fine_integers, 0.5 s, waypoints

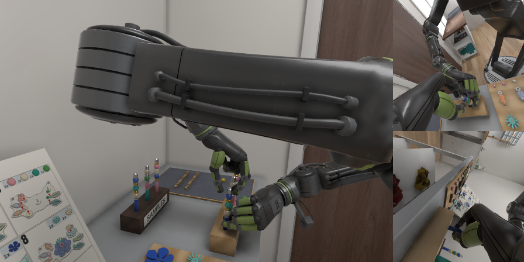R 428 278 70, 46 81 -37, -87 50 1, 0, tips 15 37 124, 16 57 125, 7 45 63, -10 43 56, -22 42 51. L 431 282 155, -1 2 -100, 19 98 1, 20, tips 15 -30 124, 24 -64 126, 7 -65 125, -10 -40 65, -22 -39 59. Base. Camera -65 479 404, 95 -22 -21, -22 -97 3
42762,27848,6991,-10076,17504,6896,0,1481,3656,12428,1596,5681,12516,674,4459,6311,-1030,4289,5563,-2194,4175,5063,43122,28199,15474,-3021,-31107,-216,1968,1507,-2989,12429,2378,-6449,12550,655,-6465,12526,-969,-4004,6510,-2152,-3918,5879,0,0,0

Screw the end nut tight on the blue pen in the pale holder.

42723,27807,7008,-10073,17506,6892,0,1648,5135,11929,1885,4314,12051,669,4408,6375,-1064,4236,5599,-2141,4130,5159,42863,28155,15492,11081,-29249,-305,2001,1519,-2966,12433,2378,-6441,12551,671,-6482,12534,-974,-4012,6537,-2132,-3958,5915,-19,-7,0
